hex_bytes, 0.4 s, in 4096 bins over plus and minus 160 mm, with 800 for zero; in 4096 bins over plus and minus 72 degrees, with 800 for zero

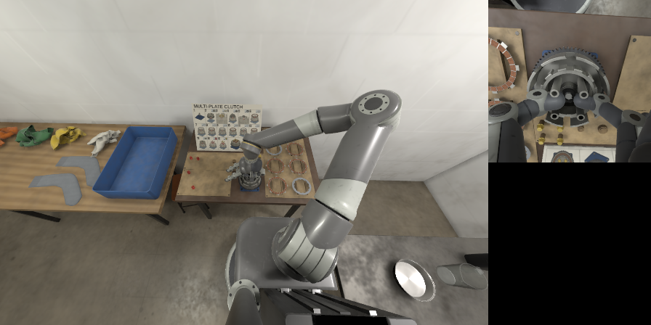R 32 797 427, 0 100 0, -100 0 2, 11, tips 0 -19 158, 30 124 157, 0 16 160, -30 121 160. Camera 874, 0 84 55, 100 0 0

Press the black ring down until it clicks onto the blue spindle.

8007F9865800800800ED080080080080080080080080080080080E7F4
